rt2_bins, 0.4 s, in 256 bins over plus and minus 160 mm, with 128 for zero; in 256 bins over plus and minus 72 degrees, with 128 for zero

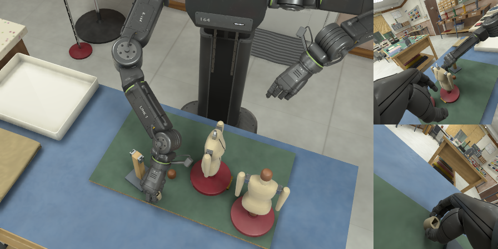R 666 -111 29, 0 0 -100, 95 -31 0, 20, tips 13 21 105, 20 54 105, 5 54 105, -9 33 55, -18 33 50. L 433 189 344, -18 -26 -95, -82 57 0, 24, tips 12 -14 104, 13 -64 106, 5 -37 62, -8 -34 56, -18 -33 50. Base. Camera 1164 92 1149, -57 -12 -81, -20 98 0

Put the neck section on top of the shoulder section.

0 127 128 143 128 128 129 244 129 135 125 128 124 127 127 124 126 128 128 126 129 128 126 128 128 128 128 128 128 178 128 128 128 128 128 128 128 128 128 128 128 128 128 128 128 128 128 128
